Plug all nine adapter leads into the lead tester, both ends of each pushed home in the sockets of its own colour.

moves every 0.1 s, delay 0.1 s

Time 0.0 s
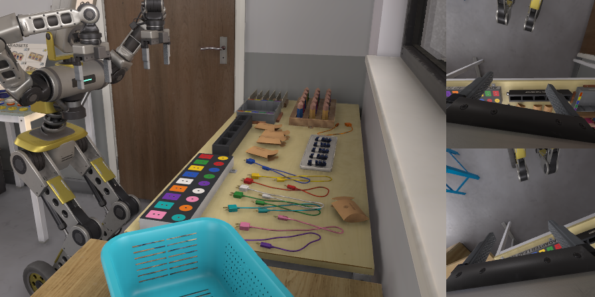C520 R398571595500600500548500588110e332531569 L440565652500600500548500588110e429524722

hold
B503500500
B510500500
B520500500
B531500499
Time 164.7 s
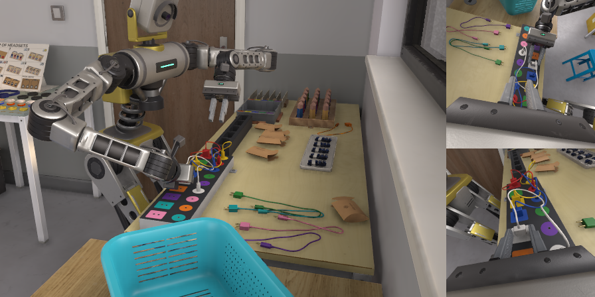C520 R472630546523551583597499474033e394573505 L495594572483574435403500526022e541562669

R499501500
hold
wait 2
R499492495
R497483489
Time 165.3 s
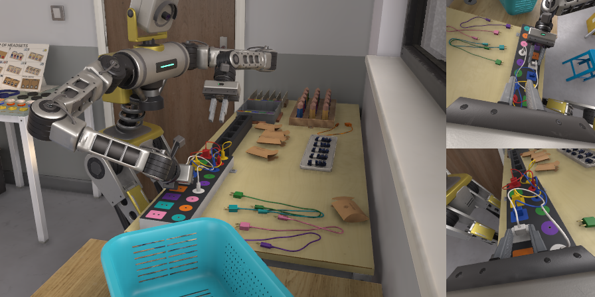C520 R472630545522551583597500474033e394573505 L495594572483574435403500526022e541562669

R496472484499500500500
R495464481498500501500
R495458481497500501500
R496456483496500501500
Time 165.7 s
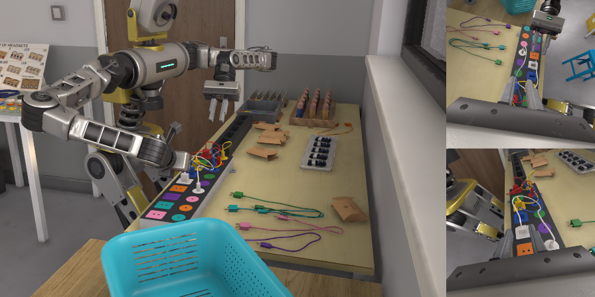C520 R470617538522553582596500474033e390568505 L495594572483574435403500526022e541562669

R497461487496500501500
R497469491497500501500
R498479494498500501500
R499487496
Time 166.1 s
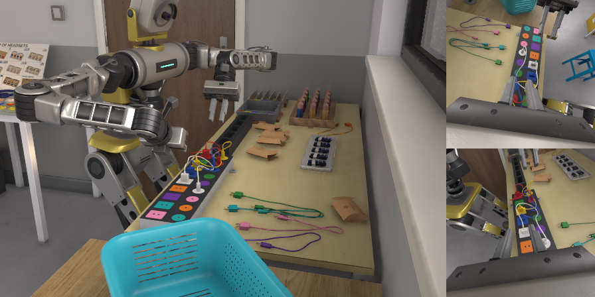C520 R469601533522558579596500474033e387563506 L495594572483574435403500526022e541562669

R500494498
R500498499500500500500
hold
hold
B500500501
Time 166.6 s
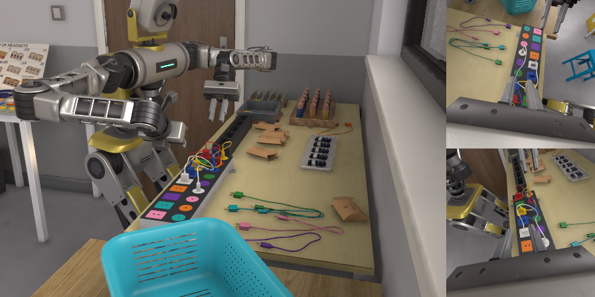C520 R469599532521558579596500474033e387562506 L495594572483574435403500526022e541562669

B503500511
B509500528
B514501545
R502500501 B517501556
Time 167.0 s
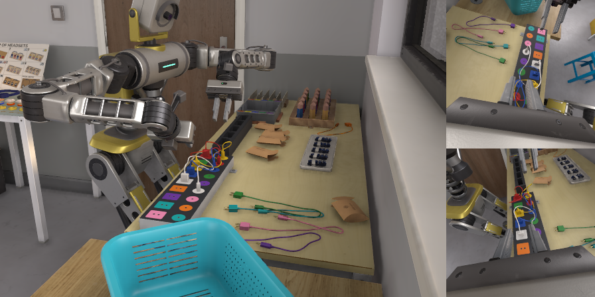C520 R476599533517558580598500479033e392562503 L500594575486574434402500521022e541562673

R501500501 L501500501 B518501559
B516500553
B512500539
B506500520
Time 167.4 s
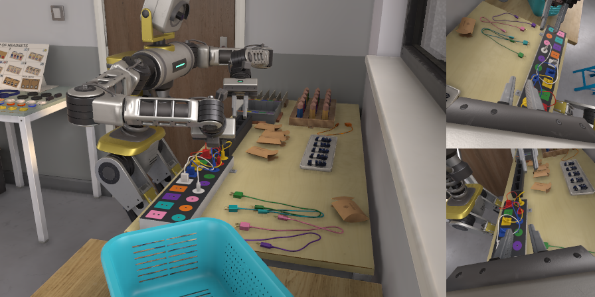C520 R498599540504558581600500495033e421562496 L515594584497574433400500504022e539562688

hold
R498500499 L499500499
L499500499
R500500500
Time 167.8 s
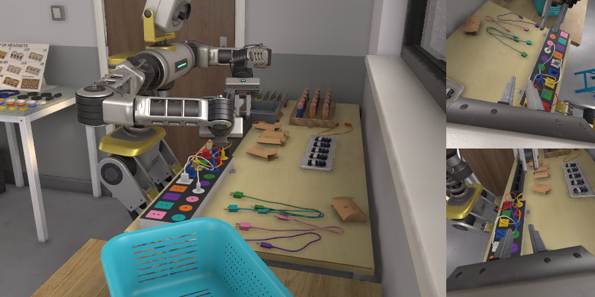C520 R500599540502558581600500497033e427562495 L516594585498574433400500503022e538562691

hold
hold
R503503499495505501500 L510503503499502500500
R507507498489511503500 L522507506498504500500
R510510498484518505500 L535512510498507501500
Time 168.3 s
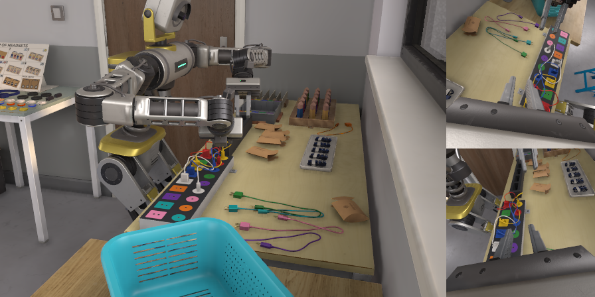C520 R500599540504560580600501494033e426562495 L518595586498574433400500504022e538562692

R512514497480523507504 L544515512497509501538
R513516495478527510500 L550517513496509501500
R513516494478529512500 L549517513496508500500
R511516494480529513500 L542515511497508500500
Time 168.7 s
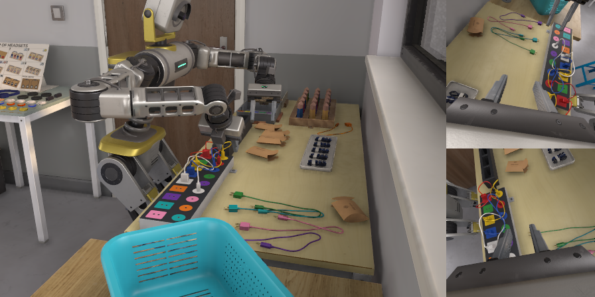C520 R505605539518581556593505463037e424560495 L535601590489571430401499515060e535569700

R509517494482530514500 L533512508497507500500
R509517494484531515500 L523508505498506499500
R509517495485532516500 L514505504499504499500
R508516495487532518500 L506502502
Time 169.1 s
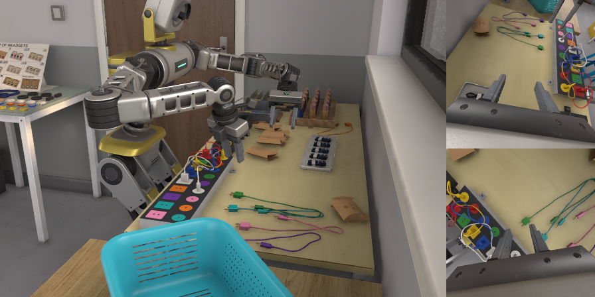C520 R509612536517596524566507426037e434565495 L550606594481568429403500525060e534574700

R508515496489532519500
R507515497491532519500e543511510
R507514499493532519500
R507513501496532520500
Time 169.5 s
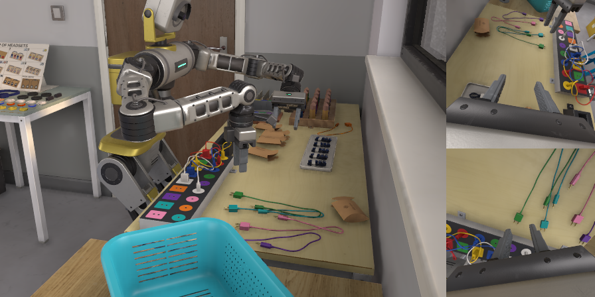C520 R513619535496600504523505403037e453572498 L552606595481568429404500526060e534574700

R506513502498530519500e530503511
R506510502499526516500e523496508
R505507502501521512500e517494506 L500500500499500500500
R503505502501514508500e510497504
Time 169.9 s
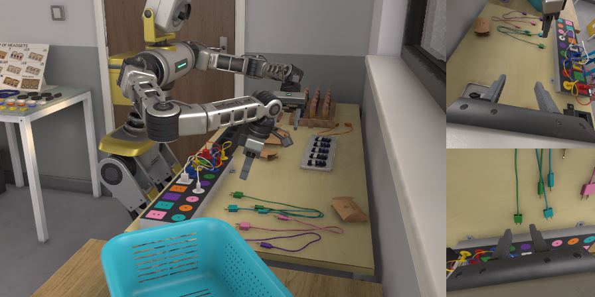C520 R516624535470595507479501402037e466574502 L552607595481568429404500526060e534575700

R502503501501508505500
R501502500501504503500
hold
R500500500
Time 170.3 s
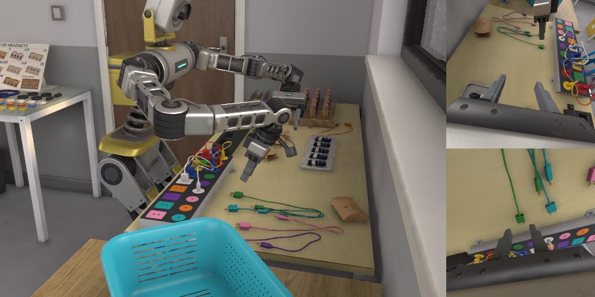C520 R517625536463592514464500407037e469573504 L552607595481567429404500526060e534575700

hold
hold
R497505501502500505500e504498502
R494510502504500510500e511497505
R493514503505500514500e516497508
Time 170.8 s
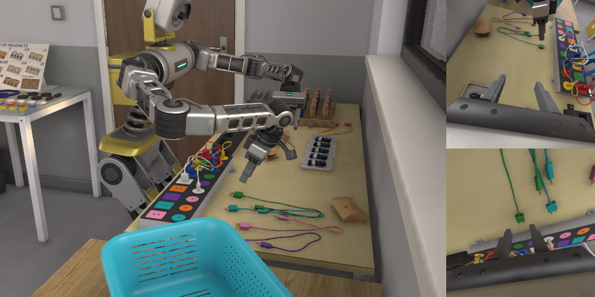C520 R516627536459590516464500407037e470573504 L552606595481567428404500526060e534575700

R493515503506500516500e519499511
R492516504506500517500e519501513
R492517503506500515500e517504513
R494517502504500510500e511505510
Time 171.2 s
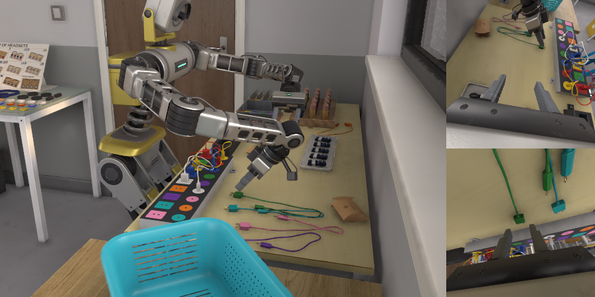C520 R513633538439576523464500407037e477572508 L552607595481567429403500526060e534575700

R496515501502500505500e508505507
R497512501
R498508501
hold
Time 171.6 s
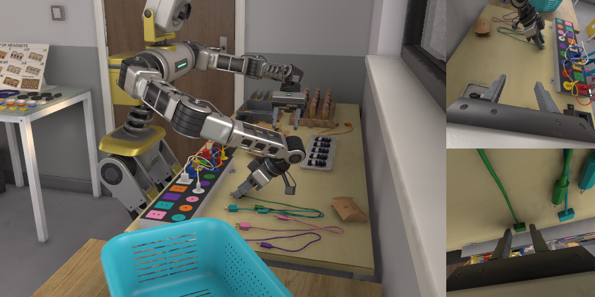C520 R511639538434570526464500407037e481575512 L552607595481567429404500526060e534575700

R500501500
hold
hold
R500500500500500500463
hold
